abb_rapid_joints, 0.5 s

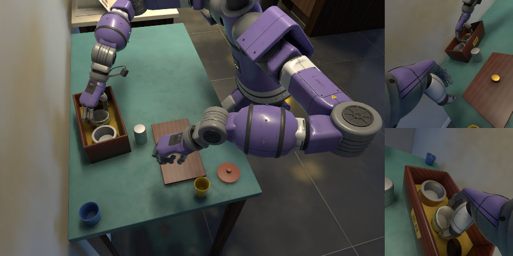R joints 108 31 -98 90 -115 43 -151, 583 -21 68, 1 1 -100, 77 64 1, 57, tips 16 9 125, 24 82 125, 6 81 125, -10 43 56. L joints 70 96 -52 129 84 -45 6, 408 304 152, 0 0 -100, -87 50 0, 28, tips 15 -26 124, 24 -68 125, 7 -69 125, -10 -40 66. Torso joints 427. Base. Camera 537 707 820, -26 -57 -77, -93 37 4
T_ROB_R: MoveAbsJ [108.2,31.2,-98.2,89.6,-114.6,42.9,-151.0], vmax, fine, tool0;
T_ROB_R: g_MoveTo 57.2;
T_ROB_R: Set_thumb [15.6,9.4,124.5];
T_ROB_R: Set_index [24.0,81.8,125.0];
T_ROB_R: Set_middle [5.7,81.3,125.1];
T_ROB_R: Set_ring [-10.1,43.5,56.0];
T_ROB_L: MoveAbsJ [70.5,95.7,-51.5,128.7,84.4,-44.9,6.4], vmax, fine, tool0;
T_ROB_L: g_MoveTo 27.5;
T_ROB_L: Set_thumb [15.3,-25.7,124.3];
T_ROB_L: Set_index [23.6,-68.0,125.3];
T_ROB_L: Set_middle [6.5,-68.5,125.0];
T_ROB_L: Set_ring [-9.8,-40.2,66.4];
Set_torso [427.1];
Set_base [0.0,0.0,0.0];

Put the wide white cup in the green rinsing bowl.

T_ROB_R: MoveAbsJ [108.2,31.1,-98.3,89.4,-114.2,43.1,-151.2], vmax, fine, tool0;
T_ROB_R: g_MoveTo 63.0;
T_ROB_R: Set_thumb [15.7,6.2,124.4];
T_ROB_R: Set_index [24.1,84.4,124.4];
T_ROB_R: Set_middle [5.8,84.7,124.6];
T_ROB_R: Set_ring [-10.1,43.6,56.0];
T_ROB_L: MoveAbsJ [73.0,110.4,-66.3,134.2,105.0,-33.1,-27.2], vmax, fine, tool0;
T_ROB_L: g_MoveTo 27.6;
T_ROB_L: Set_thumb [15.2,-25.9,124.3];
T_ROB_L: Set_index [23.6,-68.1,125.3];
T_ROB_L: Set_middle [6.5,-68.6,125.0];
T_ROB_L: Set_ring [-9.8,-40.2,66.7];
Set_base [-0.2,0.2,0.0];
